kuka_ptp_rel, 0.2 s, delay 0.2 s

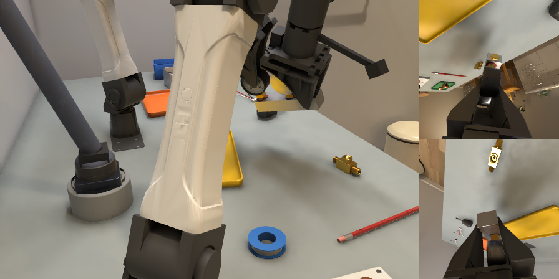R joints 44 25 74 62 75 -86, 390 22 129, 4 41 -91, -73 -61 -31, 32. L joints 48 -14 115 41 105 -10, 310 96 158, 58 -27 -77, 70 64 31, 26. Camera 39 -570 351, 23 88 -41, 96 -27 -4

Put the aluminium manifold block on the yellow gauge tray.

R: PTP_REL {A1 -0.16, A2 0.00, A3 -0.01, A4 -0.41, A5 -0.31, A6 0.23}
R: GRIP(21.8)
L: PTP_REL {A1 -1.46, A2 2.89, A3 -4.17, A4 7.25, A5 -6.23, A6 -21.83}
L: GRIP(16.5)
